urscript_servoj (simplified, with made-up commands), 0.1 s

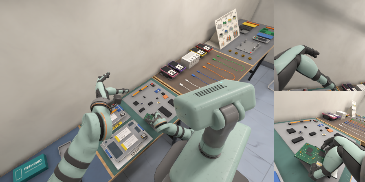R joints 6 4 -33 126 5 -135 155, 392 -170 44, 52 10 -85, 20 -98 0, 32, tips 13 10 92, 13 70 92, 5 37 53. L joints 91 75 -31 126 -116 58 -86, 392 47 563, 7 -93 -37, -97 2 -24, 81, tips 13 10 103, 18 -89 104, 3 -89 105. Torso joints 264. Base. Camera 58 286 942, 48 -49 -73, -76 -64 -7
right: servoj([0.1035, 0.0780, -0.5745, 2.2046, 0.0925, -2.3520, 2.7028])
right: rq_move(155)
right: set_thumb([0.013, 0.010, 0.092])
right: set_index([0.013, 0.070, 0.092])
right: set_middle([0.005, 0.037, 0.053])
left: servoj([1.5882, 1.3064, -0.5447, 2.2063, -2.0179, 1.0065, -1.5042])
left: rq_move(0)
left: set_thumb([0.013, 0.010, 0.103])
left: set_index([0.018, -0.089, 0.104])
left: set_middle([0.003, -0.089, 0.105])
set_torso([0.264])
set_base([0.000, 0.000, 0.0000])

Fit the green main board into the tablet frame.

right: servoj([0.1272, 0.1444, -0.6123, 2.2452, 0.1574, -2.2893, 2.6059])
right: rq_move(203)
right: set_thumb([0.013, 0.020, 0.090])
right: set_index([0.014, 0.059, 0.090])
